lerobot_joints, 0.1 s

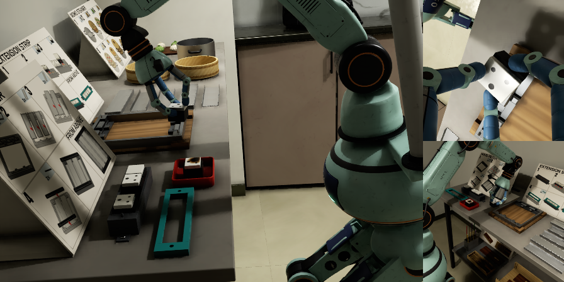R joints 5 25 86 3 88 2, 404 -29 109, -48 8 -87, 87 -12 -48, 34, tips 0 -18 143, 26 12 146, -26 11 146. Torso joints 204. Base. Camera 272 1210 510, 4 -93 -38, -100 -1 -9
{"j1.pos": 5.2, "j2.pos": 24.8, "j3.pos": 85.5, "j4.pos": 2.7, "j5.pos": 88.3, "j6.pos": 2.1, "grip.pos": 24, "thumb_x.pos": 0.0, "thumb_y.pos": -18.2, "thumb_z.pos": 142.9, "index_x.pos": 26.4, "index_y.pos": 11.7, "index_z.pos": 145.6, "middle_x.pos": -25.8, "middle_y.pos": 10.7, "middle_z.pos": 146.0, "t1.pos": 203.6, "forward.pos": 0.0, "left.pos": 0.0, "turn_left.pos": 0.0}

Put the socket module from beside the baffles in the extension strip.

{"j1.pos": -3.3, "j2.pos": 26.6, "j3.pos": 82.2, "j4.pos": -2.2, "j5.pos": 90.1, "j6.pos": -4.5, "grip.pos": 13, "thumb_x.pos": 0.0, "thumb_y.pos": -19.0, "thumb_z.pos": 143.8, "index_x.pos": 8.5, "index_y.pos": 10.0, "index_z.pos": 139.6, "middle_x.pos": -6.9, "middle_y.pos": 9.6, "middle_z.pos": 139.9, "t1.pos": 203.6, "forward.pos": -0.1, "left.pos": 0.0, "turn_left.pos": 0.0}
